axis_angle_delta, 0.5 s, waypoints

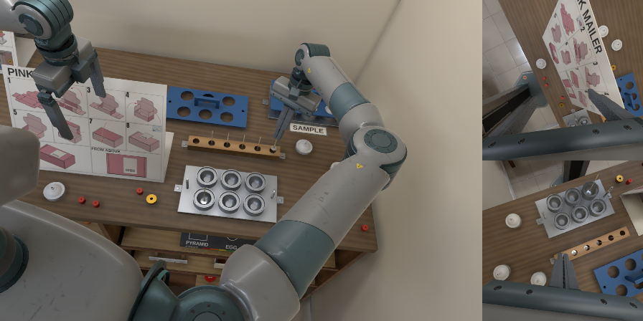R 692 -239 127, -24 7 -97, 26 97 0, 1. L 436 201 290, -1 0 -100, 100 0 -1, 128. Base. Camera 25 -244 950, 54 8 -84, 32 -94 12

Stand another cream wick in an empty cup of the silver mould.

right position: -12.3 -0.2 3.5; rotation: 0.48 0.86 0.20 0.2; gripper: 0.0
left position: -0.1 0.0 0.0
base: 0.0 0.0 0.0
